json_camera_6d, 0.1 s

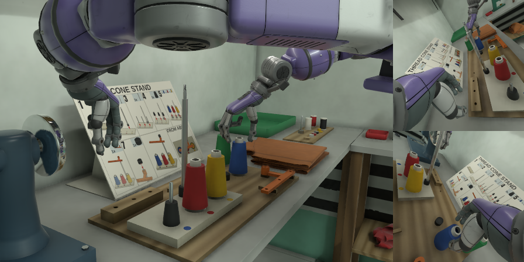R 125 19 1038, -1 98 22, -100 1 -9, 49, tips 15 15 125, 23 79 126, 6 79 125, -10 40 66. L -180 26 705, -1 98 21, -17 21 -96, 35, tips 15 -22 124, 24 -72 125, 6 -72 125, -10 -40 66. Base. Camera 360, 1 -98 -21
{"right": {"position": [0.125, 0.019, 1.038], "rotation": [0.089, 0.216, -0.972, -0.996, 0.014, -0.088], "gripper": 0.049, "thumb": [0.015, 0.015, 0.125], "index": [0.023, 0.079, 0.126], "middle": [0.006, 0.079, 0.125], "ring": [-0.010, 0.040, 0.066]}, "left": {"position": [-0.180, 0.026, 0.705], "rotation": [0.985, 0.048, -0.165, -0.171, 0.208, -0.963], "gripper": 0.035, "thumb": [0.015, -0.022, 0.124], "index": [0.024, -0.072, 0.125], "middle": [0.006, -0.072, 0.125], "ring": [-0.010, -0.040, 0.066]}, "base": [0.000, 0.000, 0.000]}

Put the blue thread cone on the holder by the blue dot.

{"right": {"position": [0.125, 0.035, 1.042], "rotation": [0.094, 0.217, -0.972, -0.996, 0.014, -0.093], "gripper": 0.049, "thumb": [0.015, 0.015, 0.125], "index": [0.023, 0.079, 0.126], "middle": [0.006, 0.079, 0.125], "ring": [-0.010, 0.040, 0.065]}, "left": {"position": [-0.181, 0.026, 0.705], "rotation": [0.985, 0.048, -0.165, -0.171, 0.208, -0.963], "gripper": 0.035, "thumb": [0.015, -0.022, 0.124], "index": [0.024, -0.072, 0.125], "middle": [0.006, -0.072, 0.125], "ring": [-0.010, -0.040, 0.067]}, "base": [0.000, 0.000, 0.000]}
